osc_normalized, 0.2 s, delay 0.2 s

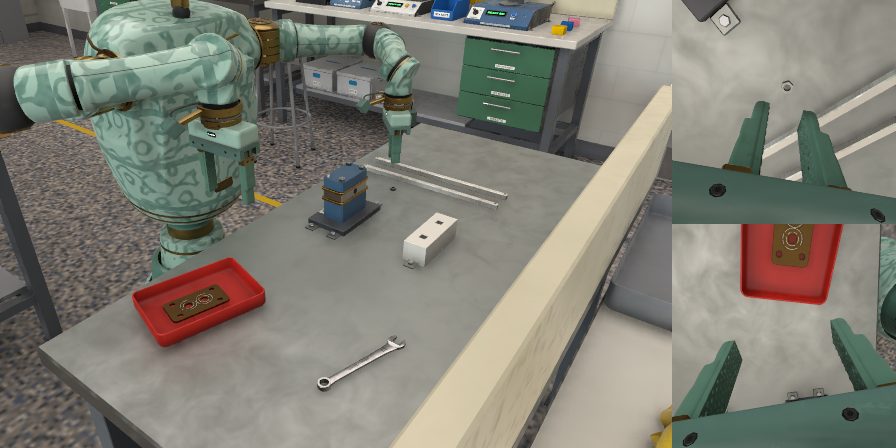R 450 -243 211, 0 0 -100, -100 -4 0, 74. L 470 272 97, 0 0 -100, -66 75 0, 25. Base. Camera 1073 -790 629, -51 69 -51, 81 59 0

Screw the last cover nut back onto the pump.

[0.000, 0.000, 0.000, 0.000, 0.000, 0.000, -0.34, 0.004, 0.002, -0.142, -0.001, 0.002, 0.584, 0.54, 0.000, 0.000, 0.000]
